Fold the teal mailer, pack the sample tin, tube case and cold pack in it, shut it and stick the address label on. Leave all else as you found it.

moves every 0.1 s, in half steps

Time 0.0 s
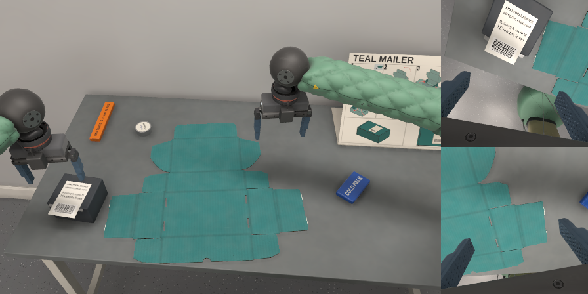C547 R539680424500600500600500507110e654643374 L401678388500600500600500507110e330642284

R503498498 L503496498
L503496498
hold
R501498497e493500507 L501498497e501492509
Re493496507 Le502488511
Re494492506 Le501482509
Re494496506 Le501482509
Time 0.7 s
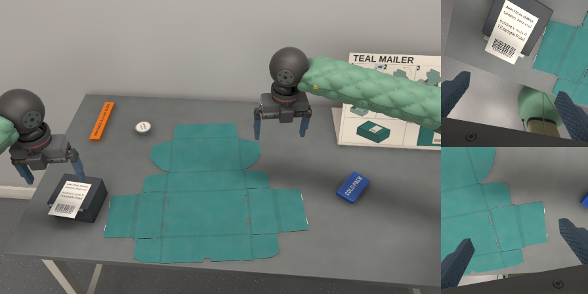C547 R539680424500600500600500507110e654641374 L401678388500600500600500507110e330640284

Re494490506 Le501476509
Re494488506 Le501474509
Re494486506 Le501472509
Re494486506 L503498498e501470509
R502500499e494484506 Le502468511
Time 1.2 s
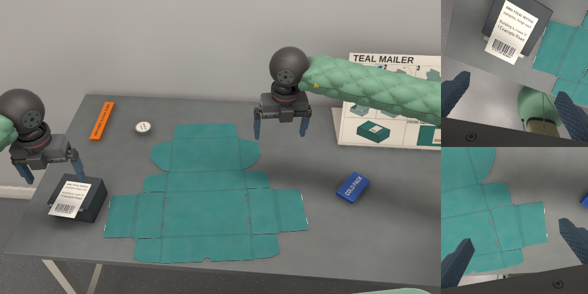C547 R539680424500600500600500507110e655636375 L401678388500600500600500507110e330634283

Re494486506 Le502470511
Re494488506 Le499472510
Re494486506 Le500470512
Re494480506 Le500464512
Re494480506 Le502462511
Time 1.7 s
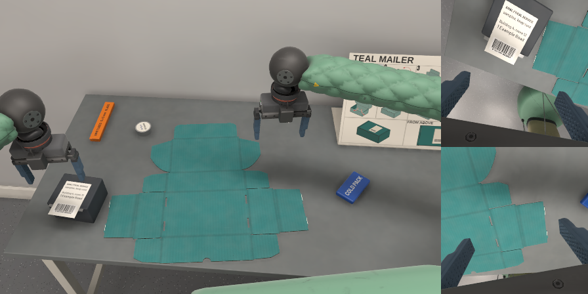C547 R538680424500600500600500507110e655631375 L401678388500600500600500507110e329626283

R503498498e494484506 Le503468512
Re494488506 Le502472513
Re494484506 Le502468513
Re492480505 Le503462515
Re492480505 Le503462515
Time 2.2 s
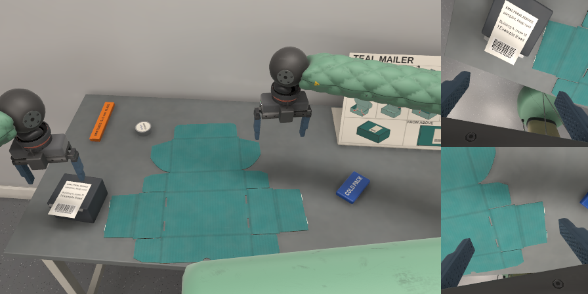C547 R539680424500600500600500507110e655625375 L401678388500600500600500507110e329618283

Re492482505 Le503462515
Re492484505 Le503466515
R503496498e492488505 Le503472515
Re492490505 Le503478515
L502494499
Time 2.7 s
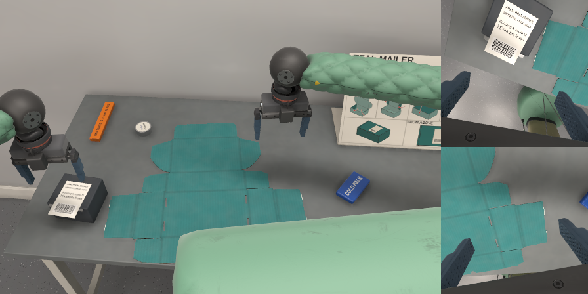C547 R539680424500600500600500507110e655620375 L401679388500600500600500507110e329610284

Re490498507 Le504486517
hold
hold
R502498496 L502496496
hold
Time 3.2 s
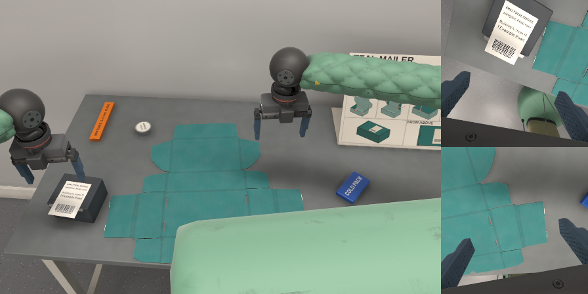C547 R539680424500600500600500507110e655619375 L401678388500600500600500507110e329608284

hold
hold
B500497502
R502496499 B498486510
B496470520
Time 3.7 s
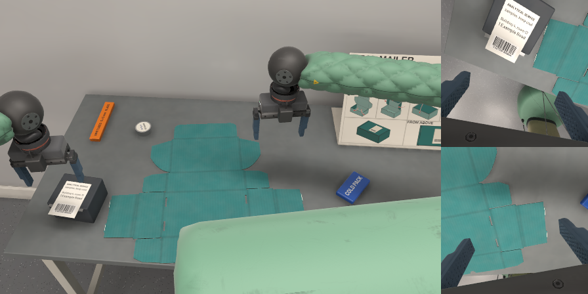C547 R538680424501600500600499509110e656619376 L401679386501600500600499509110e331608282

B494457529
B494449534
B495449535
B495455530
B496470519
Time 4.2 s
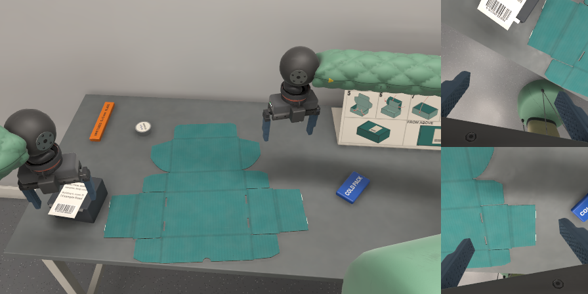C547 R544680424500600500598500519110e664619390 L412677370499600500598500519110e351608260

B498486509
hold
hold
hold
hold
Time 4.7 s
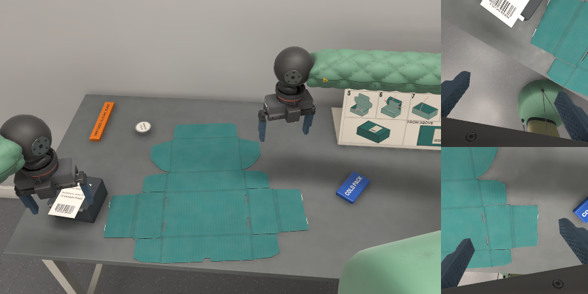C547 R542679424501600500598499521110e665619392 L410679369501600500598499521110e355608256

hold
hold
hold
hold
hold
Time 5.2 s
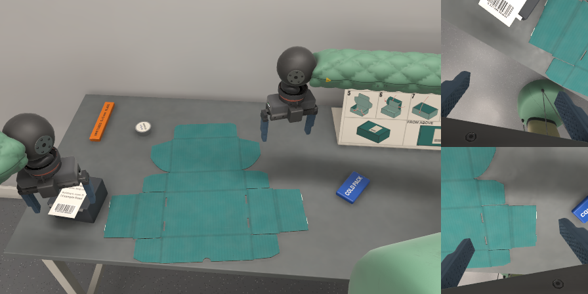C547 R543680424500600500598500520110e665619392 L411678369500600500598500520110e355608256

hold
R504512499500502500460 L514510522498502501460
R501530502500504500460 L525526548497504499460
R499546506500506500460 L532540570496506501460
R497554507500506500460 L532546577496506501500
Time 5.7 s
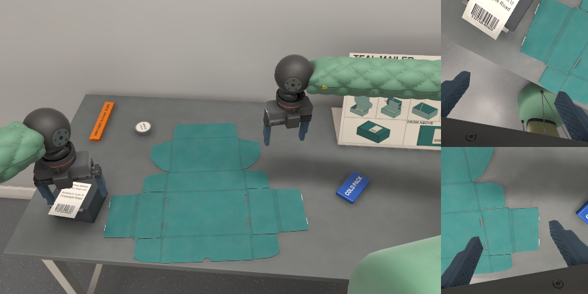C547 R542687425501600500599499517076e664622392 L416685380500600497599500517110e356607269

R498558504501506502460 L533546579496506501500e529496617
R497556502501506502460 L534546578497506499460e533498612
R497558502501506502460e480532506 L537546579497506499460e540506620
R498558504500508500460 L534546578497506499460e542512611
R498558504500508500500 L534544581496506501460e546512611
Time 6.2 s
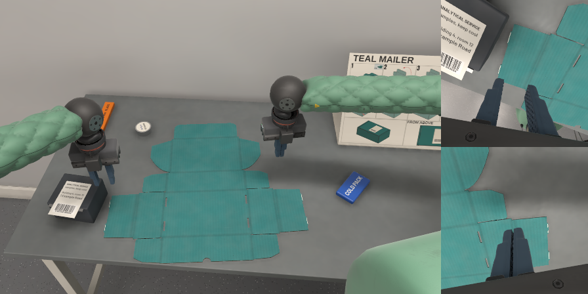C547 R541703427500600500599500511000e662629393 L424698402500600493599500512019e364607296

R498564501500506500500 L535550580494508499471e552522612
R498558504501506502500 L537548581494508499500
R499558503501506502500 L531554573497506499500
R502552499500506500500 L527562563497506499500
R502542499502506499500 L523566550497506499500e552544579
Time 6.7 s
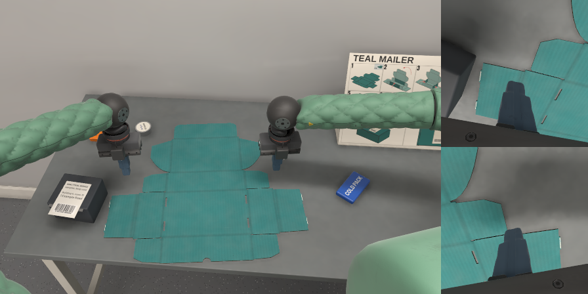C547 R540719428500600499600500506000e660637393 L432714421501599487600500506000e376614319

R501534497 L516564528498506501500e542536561
R501524497501504502500 L507550510498504501500
R503512498 L500526500
R502500499
hold
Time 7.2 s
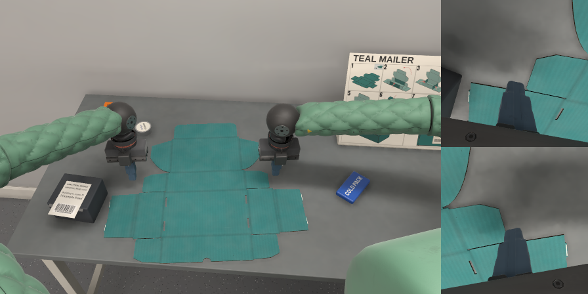C547 R540724428500600500600500503000e659640392 L433723424500599486600500503000e381619326

hold
hold
hold
R503496498 L503494498
L505492497
R503494498
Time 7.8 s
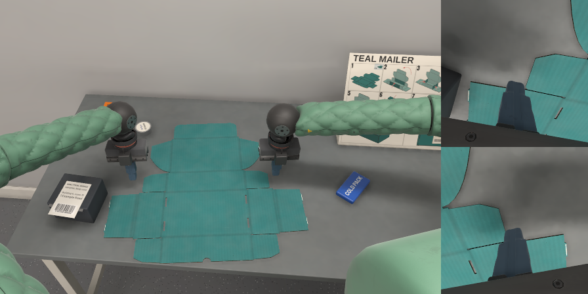C547 R540723428500600500600500503000e659640392 L433723424500599486600500503000e381618326

hold
hold
hold
R502532499 L506532501
R500562500 L511562502
R497560499 L513558501
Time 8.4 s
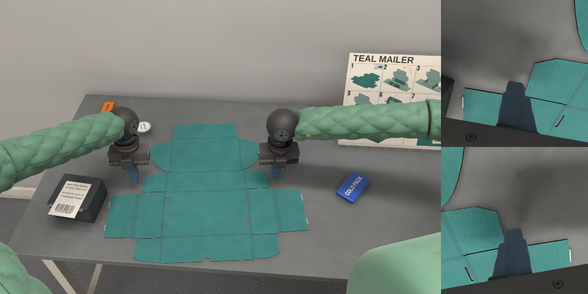C547 R540730427500600500600500503000e658644392 L434730424500599486600500503000e383622328

R496528501 L511526502
R491506497500500500500 L516504499
R486500497 L519500497e518506520
R486490497 L515490497
R492478498 L509478499
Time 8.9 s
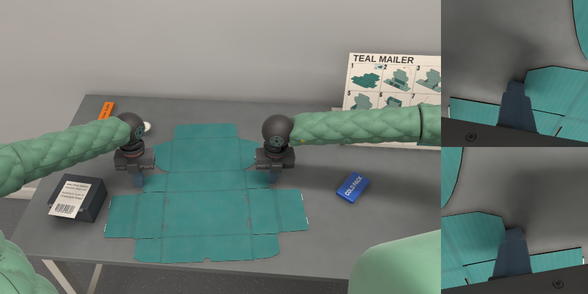C547 R538733428501600500600499503000e655645393 L437733425500599486600500503000e384623329

R489466498 L513464498
R486456497 L518456498
R481456496 L523456499
R476460496 L528460499
R472466497e481502508 L531466499e515492519
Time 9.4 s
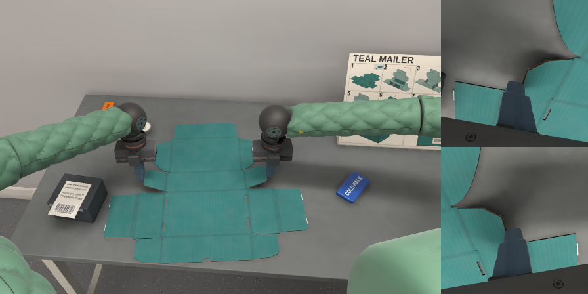C547 R535724428501600500600499503000e654641394 L439723425499599486600501504000e384619329

R476474496501500504500e479496509 L526476500499500496500
R499496498500500514500 L503494498500500486500
R525518498499500524500 L477518498501500476500
R538546499499500534500 L465544497501500466500
R531552499501500538500 L475552498502500463500
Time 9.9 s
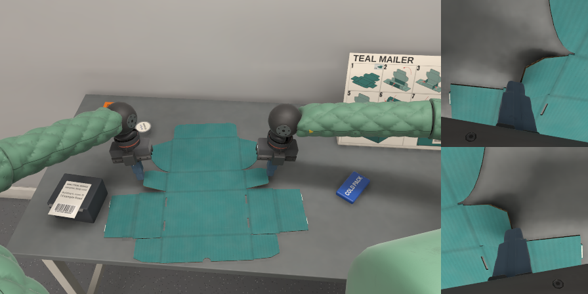C547 R537726428486599499599514503000e663644390 L438725425514598486599486503000e380623325

R512540497500500536500 L493540497501500466500
R493516497499500532500 L511516498502500467500
R483488499499500532500 L519486500504500469500e501534494
R482472498499500532500 L518470498502500470500e502520499
R480462499500500526500 L523460499501500476500e504516502
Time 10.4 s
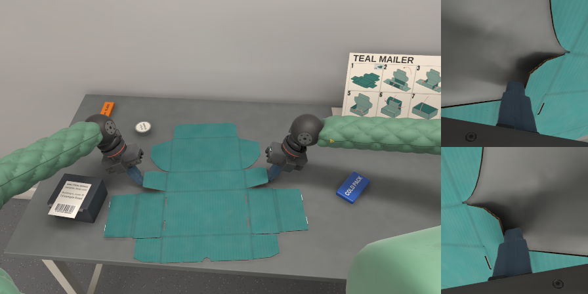C547 R536729428458591499591542503000e674653382 L439728425542590487591458503000e377633319

R473464496500500519500 L531464499500500481500e507516507
R463466498 L540468500501500490500
R456476498 L546474501
R447482496 L556480502
R445490496499500503500 L558492500
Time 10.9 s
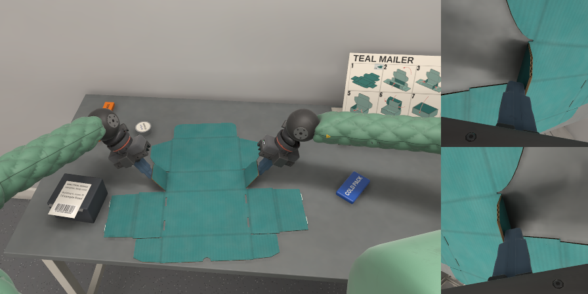C547 R526722427451587499587549503000e670654384 L449721425550586488587450503000e378633319

R442500495 L561502498e527508537
R446510497500500500500 L558510498
R452520496501500494500 L553516501501500504500
R457526497502500492500e434510524 L545524499500500507500
R467528498501500490500e442504521 L535528499499500510500
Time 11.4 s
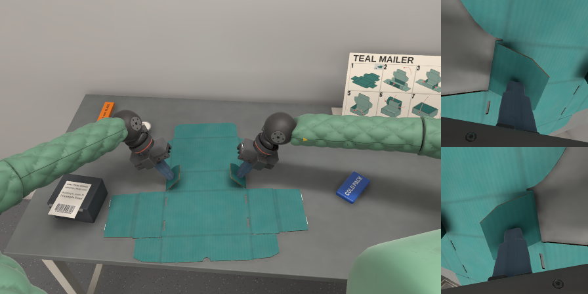C547 R512726427453588499588547503000e657656389 L463725425548587487588452503000e382634325

R477530498500500488500 L528530499499500513500
R486528497 L521526498
R491522497501500497500 L515520497501500504500
R496512498 L508512497
R499504498 L505502497
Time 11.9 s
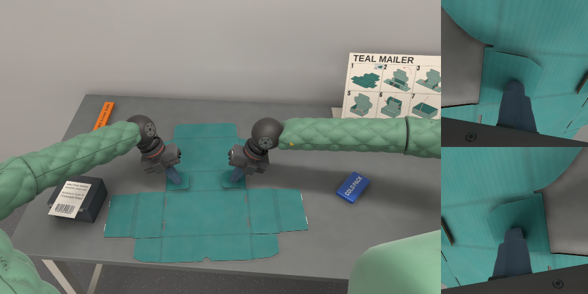C547 R508731427458591499591542503000e650657391 L467731426542590488591458503000e385634329

R506478498499500498500 L498476497500500500500
R513448498499500496500 L489446498499500503500e498478501
R523430499502500492500 L479430497498500508500e499460506
R529434497501500487500 L478434495500500514500
R531444496499500484500 L476442496499500517500
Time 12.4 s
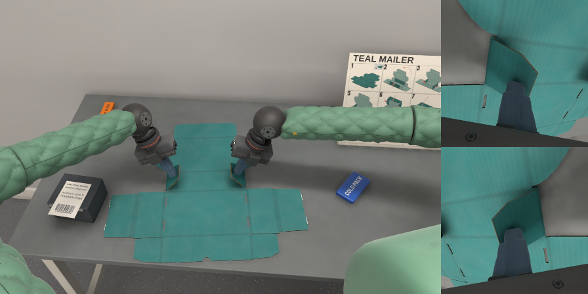C547 R512720427464593499593536503000e652649393 L463720425537592487593463503000e383627328

R533444495501500483500 L470444494499500517500
R546450472502500484500 L456452469501500516500
R560462446500500486500 L446462442505500516500e467468457
R563480421500500486500 L445478416507500514500e456476440
R557502405500500486500 L453500402505500516500e458490436
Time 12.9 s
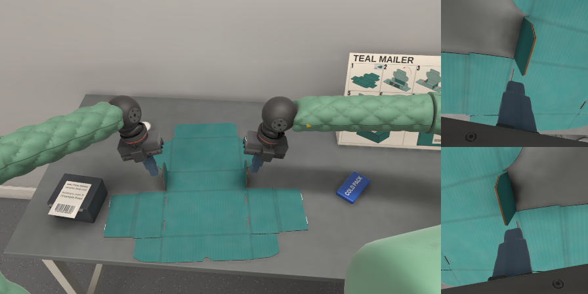C547 R523710420476597500597524503000e660640392 L452710417524597490597476503000e375616316

R551516399499500484500e512502492 L458518396505498516500e463498436
R550524401499500484500e516506492 L462524398505498516500e464500435
R549526399499498484500e516510492 L462524398505500516500e467502431
R548524402500500486500e512510492 L463522400504500514500e469504432
R545528401500500486500e506516494 L465526399504500514500e473508434
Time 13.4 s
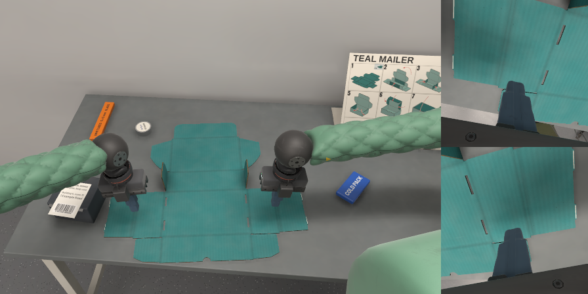C547 R536715394490599500599510503000e667640389 L441715391511599496599489503000e364615295

R539532403500500486500e501520497 L471532402505498516500e477512439
R527534420500500488500e487520502 L483534420506498513500e484514458
R514532445499500491500e481524503 L493530445504500509500
R506520472e488514503 L499518472
R503508491499500498500e492506503 L501506490
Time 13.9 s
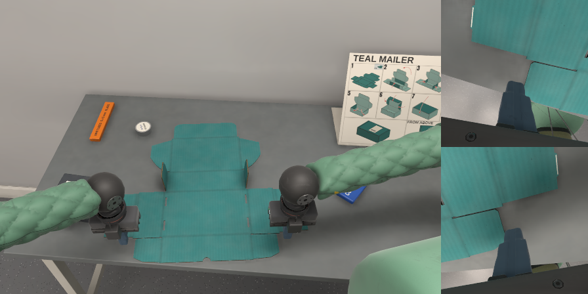C547 R543724374500600500600500503000e666644388 L435723371500600500600500503000e359618283

Re494502502
hold
hold
R503496498
R502514499 L503514501
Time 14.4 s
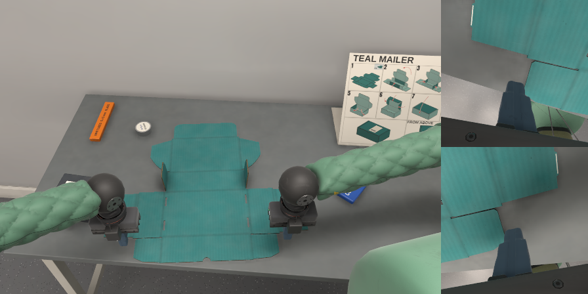C547 R543724374500600500600500503000e665644389 L435724370500600500600500503000e359618283

R499546503 L505544504
R495558503 L509556503
R494538502 L511538502
R490514499 L512514500
R488504496 L518502498
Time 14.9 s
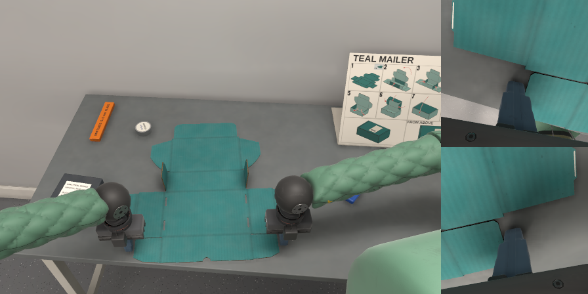C547 R541733375500600500600500503000e663650388 L437733371500600500600500503000e361622287

R488494496 L518494498
R493482497 L513482498
R493470500 L512468500
R489462498e492494505 L514460500e504484509
R484460498e483484511 L519460500
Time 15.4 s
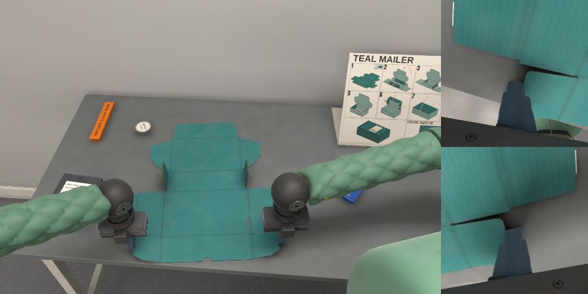C547 R539729374501600500600499503000e661648390 L439729371499600500600501503000e361620288

R480460499 L523460499
R475462498 L529464497
R472468497 L532468498
R486484497500500507500 L518482498500500493500
R516506499499500520500 L487506499501500480500
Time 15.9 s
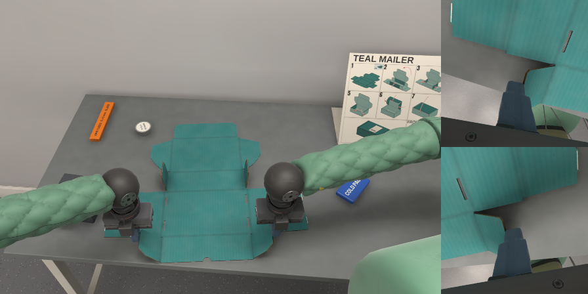C547 R535721374500600500600500503000e658644392 L443721371501600500600499503000e361617288

R535532499499500532500 L470530498502500470500
R538552499500500536500 L469550496501500466500
R521550498500500536500 L483548497501500466500e493528471
R499530498499500534500 L503530501502500467500e496522483
R486504500500500533500 L516502502502500467500e498514489
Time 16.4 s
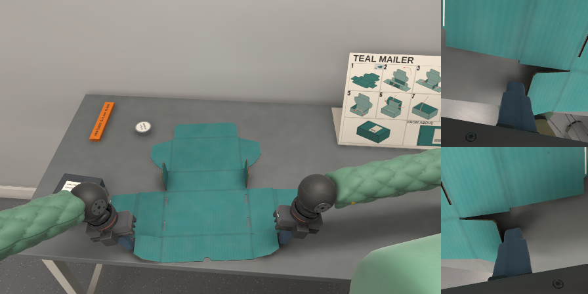C547 R540731374471596499596529503000e679653379 L438731371529596501596471503000e358623276

R484480498499500532500 L519480500501500468500e497510488
R482464498500500529500 L522464497500500471500
R476462496501500523500 L529460497502500477500
R467466498500500514500e488496508 L535464499501500487500
R460472497 L542472501
